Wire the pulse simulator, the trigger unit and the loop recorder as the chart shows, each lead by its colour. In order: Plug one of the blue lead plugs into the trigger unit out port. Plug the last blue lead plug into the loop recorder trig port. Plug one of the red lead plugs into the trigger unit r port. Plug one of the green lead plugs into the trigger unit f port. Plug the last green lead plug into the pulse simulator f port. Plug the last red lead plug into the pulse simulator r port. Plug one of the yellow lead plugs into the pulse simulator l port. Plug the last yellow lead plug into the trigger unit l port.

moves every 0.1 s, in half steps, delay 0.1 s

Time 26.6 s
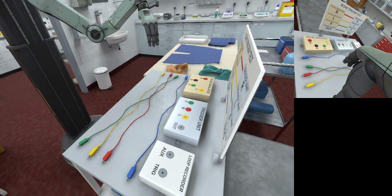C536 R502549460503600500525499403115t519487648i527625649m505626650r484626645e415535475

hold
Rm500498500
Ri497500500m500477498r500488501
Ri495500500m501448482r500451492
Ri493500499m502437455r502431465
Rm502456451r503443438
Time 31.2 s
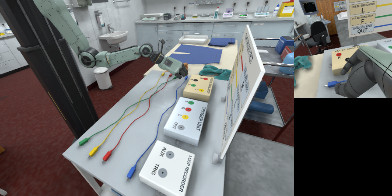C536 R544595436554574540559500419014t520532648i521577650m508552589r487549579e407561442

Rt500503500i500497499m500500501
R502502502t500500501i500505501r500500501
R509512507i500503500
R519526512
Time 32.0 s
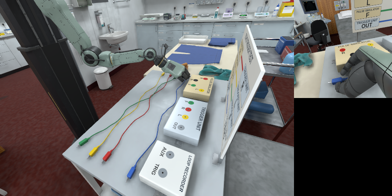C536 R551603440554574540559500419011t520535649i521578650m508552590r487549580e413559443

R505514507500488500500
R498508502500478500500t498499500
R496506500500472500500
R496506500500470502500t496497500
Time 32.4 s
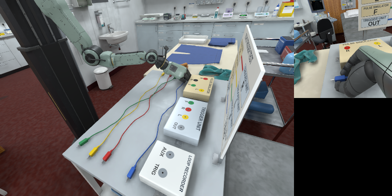C536 R551604442548574547570500428009t522537648i521577650m508552590r487549580e414559441

R496506500500470502500i499501501
R496506500500468500500t495496501
R496506502500468502500i499502501
R496506502500470502500t495497500
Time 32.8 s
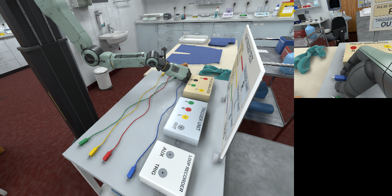C536 R549604442537574556584499445011t521535649i520579651m508552589r487549580e417557437

R498508502500478502500t495497500
hold
Rt495497500i500499499
Ri500498499m499502502
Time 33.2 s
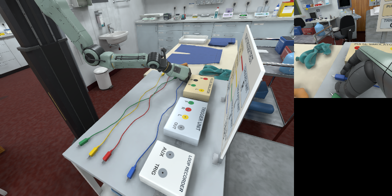C536 R549604442532574559588499453011t520535648i520579651m508551589r487549580e418557436

hold
Rt494496501
R502506500500498500500
R502508500t497501500i500497500m500501501
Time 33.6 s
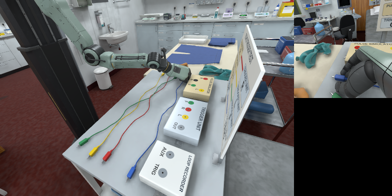C536 R549604442532574559588500452010t520536649i520578650m508552589r487549580e418557436

Rt499503500i501495500
Rt499504500
Ri501495500
R502508500t498504500i500495500
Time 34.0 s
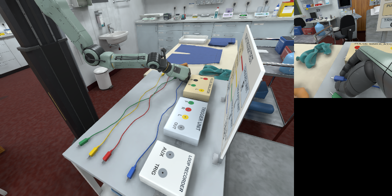C536 R549604442532574559588500453005t522538649i522573650m508552589r487549580e418557436

Rt497505500i500495500
Rt497505500i500495500
Rt498506498i501494498m500501500
R500490500494496501500t499516494i503484494m500500497r500500497
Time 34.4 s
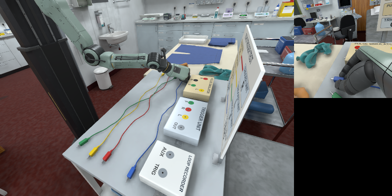C536 R549604442532574559588500453002t522540650i521569651m508552589r487549580e418557436

R496462500486492500500t500526490i505476489m500500496r500500496
R491434495478488497500t502527489i505474488
R481422490472486499500t503527490i500473488m500500496r500500497
R475428477468484498500t508526490m500500496r500500497
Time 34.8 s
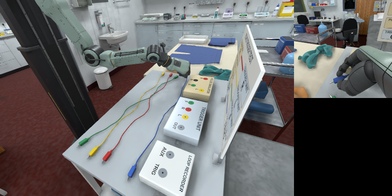C536 R546593440528582549591492460000t516542648i524568650m508552584r487549575e417557436

R472446462468482498500t510527490i503474488m500500496r500500497
R472464448468482500500m500500496r500501497
R469478438466482500500m500500496r500501497
R464486431466482498500
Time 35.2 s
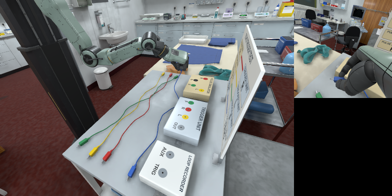C536 R540584429524592530595483476000t521541649i523568650m508552579r487550571e415558434

R462488429466484498500m500501497r500501497
R464490429466484498500
R464492429468482500500
R464492427468484500500t505524491i503478490m500501499r499501498
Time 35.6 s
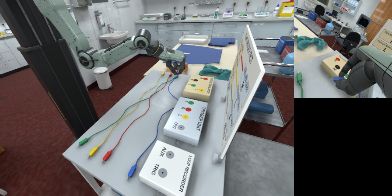C536 R532582413524597509597477493000t521541649i523568650m508553576r487550568e411559432

R467494426466484498500t504521493i502481492
R467494422466484498500t504524491i501478490
R467492420466484500500t504521493i500480492r500501500
R470492416466484500500t504514496i501488496
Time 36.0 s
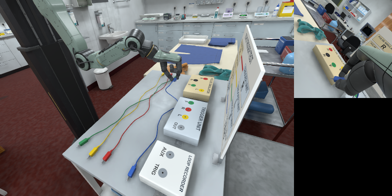C536 R524581394525596487596476512001t523541649i522568650m508554575r486552567e408560428

R472494414468484498500t502513496i501489496
R475494408468484498500
R477492403466484500500t501514496i502487496
R480492399468486500500t501512496i502488496
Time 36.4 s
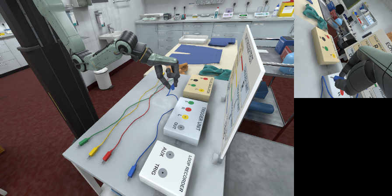C536 R519579373529590467594480529001t524541649i522569650m508554575r486552567e407559423

R486494398470486498500t501515495i502485494
R490496396470486498500t501518494i503482493
R492500396470486498500t502521493i504480492
R501514407470486498500t502523492i504477491
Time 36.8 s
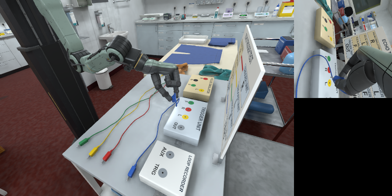C536 R517578350535580451589487543001t524542649i522569650m508554575r486552567e409556415

R511534423470486498500t502526490i505475489
R517542444472488499500t502527489i505473488
R516540466478490497500
R510528483486494498500
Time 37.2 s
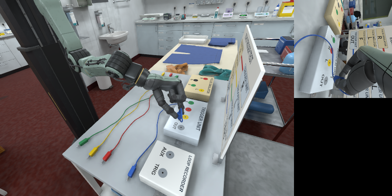C536 R520585336541569441584495554000t524542648i522569650m508554575r486552567e411554409

R505510495
R502500500498500500500
Rt500518493i503480492
Rt499511497i502487496
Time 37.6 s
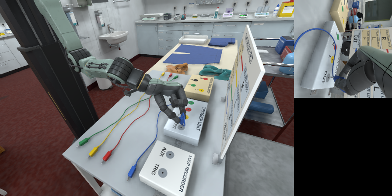C536 R521586335542567439584497554000t524542648i522569650m508554575r486552567e411553409

hold
hold
hold
R500504500494494503500
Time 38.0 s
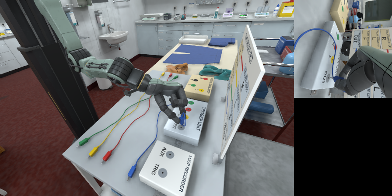C536 R521586335542567439584497554002t523541649i522569650m508554575r486552567e411554409

R502508500489490507500
R502510500493494505500
R500510500
R498510500
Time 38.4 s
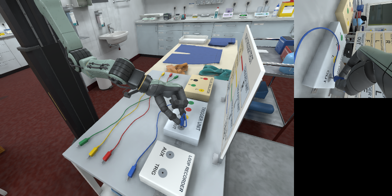C536 R521588335543565438581502558002t523541649i522569650m508554575r486552567e412553409

R498508500
R498506500
Rt501514496i502486495
Rt501517495i503483494
